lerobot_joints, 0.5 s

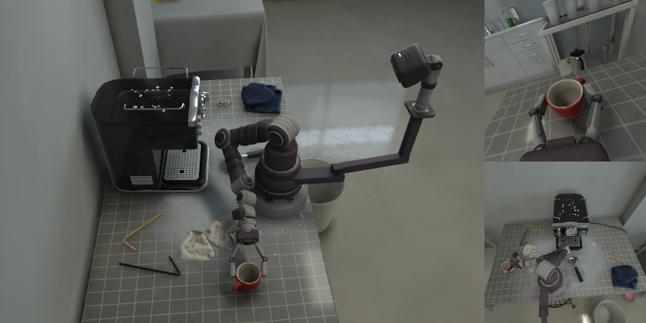R joints -51 117 45 131 -11 -19 43, -274 108 53, -96 5 -29, 5 100 0, 60. Camera -843 165 1001, 70 -5 -71, -8 -100 0
{"j1.pos": -51.4, "j2.pos": 117.2, "j3.pos": 45.1, "j4.pos": 131.1, "j5.pos": -11.3, "j6.pos": -19.1, "j7.pos": 42.8, "grip.pos": 65}

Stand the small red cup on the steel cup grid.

{"j1.pos": -27.0, "j2.pos": 81.4, "j3.pos": 43.7, "j4.pos": 140.6, "j5.pos": -13.2, "j6.pos": 12.3, "j7.pos": 56.0, "grip.pos": 44}
